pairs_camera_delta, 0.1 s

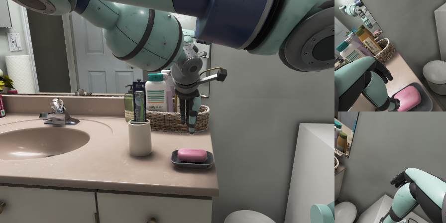R 455 -248 712, 1 96 28, 12 -27 95, 96, tips 15 -12 123, 21 106 124, 4 106 125, -13 107 122. L 71 40 682, 1 96 28, -12 28 -95, 47, tips 15 -16 124, 21 -78 125, 4 -79 125, -12 -80 122. Camera 345, -1 -96 -28

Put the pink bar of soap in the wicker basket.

R: position x=+0 y=+0 z=+0 | L: position x=+1 y=+24 z=+9 rotation rx=+0.4 ry=-0.1 rz=+0.3 grip=+2 thumb thumb_x=+0 thumb_y=+2 thumb_z=+0 index index_x=+0 index_y=-1 index_z=+0 middle middle_x=+0 middle_y=+0 middle_z=+0 ring ring_x=+0 ring_y=+1 ring_z=+0
